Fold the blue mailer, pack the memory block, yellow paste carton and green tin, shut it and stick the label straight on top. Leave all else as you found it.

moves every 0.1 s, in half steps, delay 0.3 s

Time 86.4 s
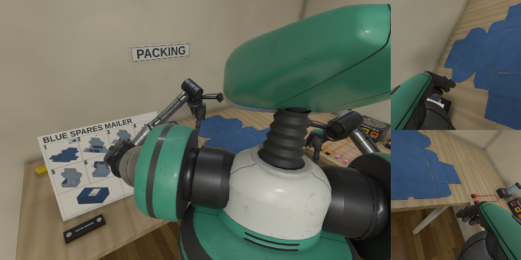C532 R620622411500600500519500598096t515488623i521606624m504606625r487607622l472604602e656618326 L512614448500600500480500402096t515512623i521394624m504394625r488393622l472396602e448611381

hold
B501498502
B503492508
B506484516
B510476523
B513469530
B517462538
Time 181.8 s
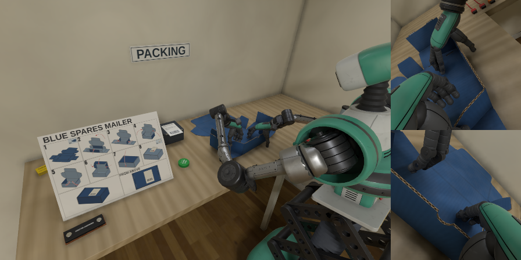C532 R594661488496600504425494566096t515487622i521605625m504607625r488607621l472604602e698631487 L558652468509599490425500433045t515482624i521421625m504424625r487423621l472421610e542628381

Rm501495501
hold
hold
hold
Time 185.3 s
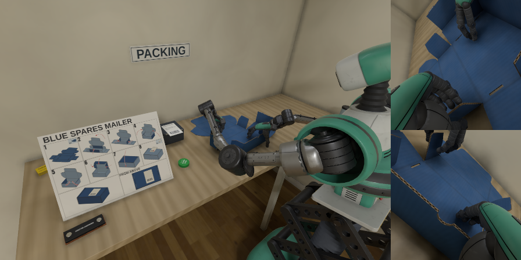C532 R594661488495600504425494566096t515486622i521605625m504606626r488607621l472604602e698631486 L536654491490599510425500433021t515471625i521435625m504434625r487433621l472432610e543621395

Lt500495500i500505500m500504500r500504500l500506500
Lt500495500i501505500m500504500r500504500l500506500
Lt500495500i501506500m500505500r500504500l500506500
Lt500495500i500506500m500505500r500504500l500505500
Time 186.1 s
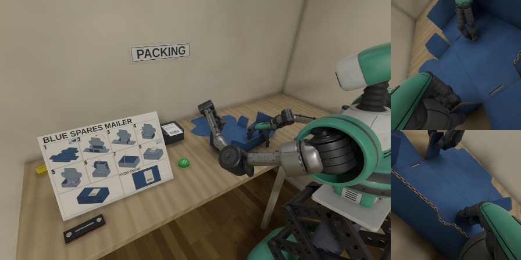C532 R594662488496600504425494566096t515486622i521605625m504607625r488607621l472604602e698631487 L536654491490599510425500433001t515461625i521445626m504444625r487442621l472446610e543621395

Lt502477491i499513496m500502497
Lt503470487i498516494m500504496
Lm501505497r501505498
Lt503472488r502506497
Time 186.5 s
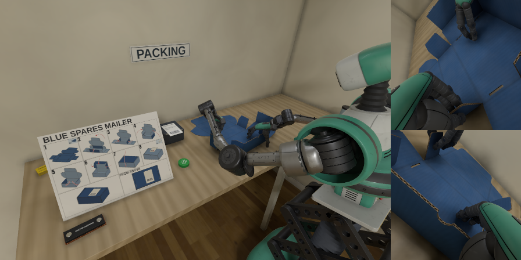C532 R594661488496600504425494566096t515486622i521605625m504606625r488607621l472604602e698631486 L536654491490599510425500433000t515461625i521447626m504446626r487448622l472448610e543621395

Rt500506502 Lt504473488
Rm502495502
hold
R503540501
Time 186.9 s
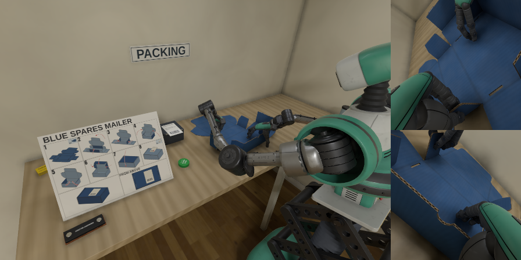C532 R594661488495600504425494566096t515486622i521605625m504606625r488607621l472604602e698631486 L536654491490599511425500434000t514460625i518447626m505447624r487448622l472450610e543621395

Rm501497502
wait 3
Li502516493m500504499
hold
Rm501497502
Rt499506501 L499506503500500500500t501473488i495513494
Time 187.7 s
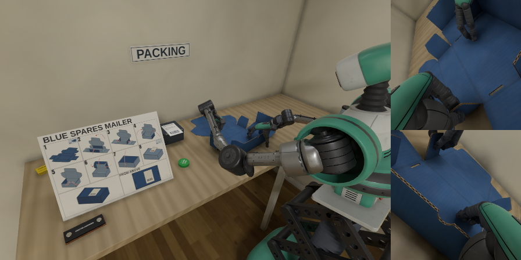C532 R594661488495600504425494566096t515486622i521605625m504606625r488607621l472604602e698631486 L536654491490599511425500434000t515460625i518447626m505447624r488448622l472450610e543621395

L506502494506500506500
Rm501498502 L514496485515500514500
L521494481529500525500t503473488i498515493
L525496480537500532500
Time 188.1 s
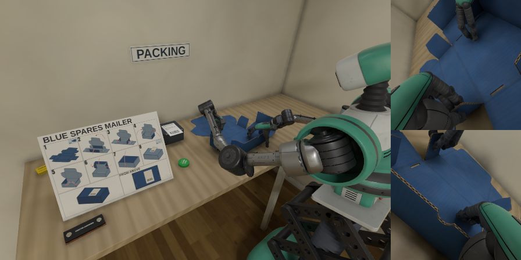C532 R594661488495600504425494566096t515486622i521605625m504606625r488607621l472604602e698631486 L536654491490599512425500434000t516460625i523447626m505447625r488448622l472450610e543621395

L529500479540500536500
Rt500506501m501498501 L533504477542500535500
L536510474540500534500
L537516472534500529500
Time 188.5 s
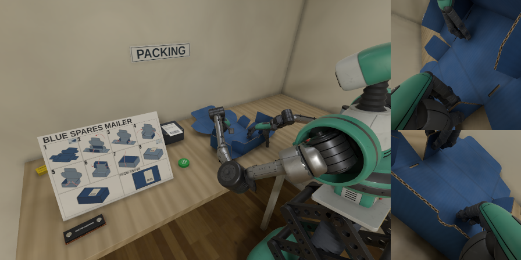C532 R594661488495600504425494566096t515487622i521605625m505606625r488607621l472604602e698631486 L540652487470590533425499433000t514460625i521447626m505447625r487448622l472450610e542628381

L537524472520502517500t506474488i499515494m500503498r501507496
Rm500498502 L534532473
L524528482499500498500t508473488i498514494l501502499
Rm500498502 Lt510472488i497512494m500502499r501504498l502502499
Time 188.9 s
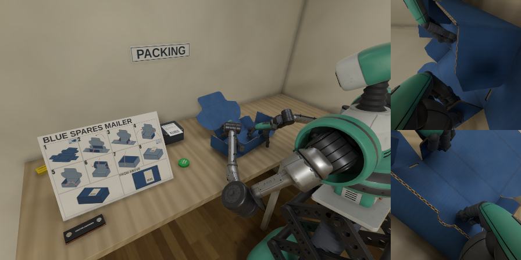C532 R594662488496600504425494565096t515487622i521605625m505606625r488607621l472604602e698631487 L545652483451568555426500433000t512460625i521448625m505447625r487448622l472450610e544634363

L504516501497500497500
Lt512472488i500513494m500501500
hold
hold
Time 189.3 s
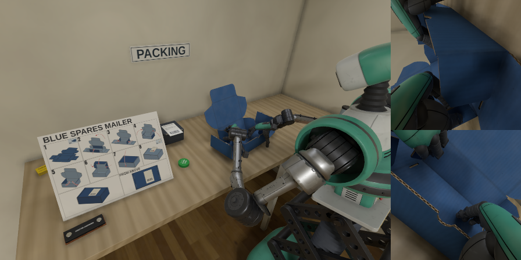C532 R594662488496600504425494565096t515487622i521605625m505606625r488607621l472604602e698631487 L549654479450565556425500433000t510461624i520448625m505447624r488449621l471449610e546636357

Lt512472488r500503498
Rm500498503
hold
Rm499499503 Lt513471487
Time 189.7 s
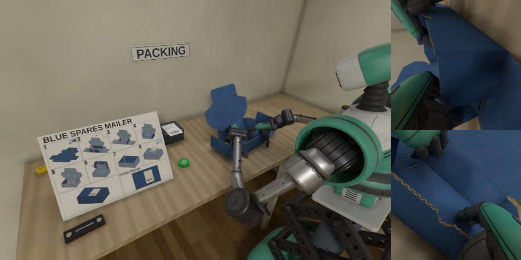C532 R594662488496600504425494565096t515487622i521605625m505606625r488607621l472604602e698631487 L549654479449565556425500433000t511461625i524449625m505447625r488449621l472449610e546636357

L501514504
hold
hold
Rm500499501
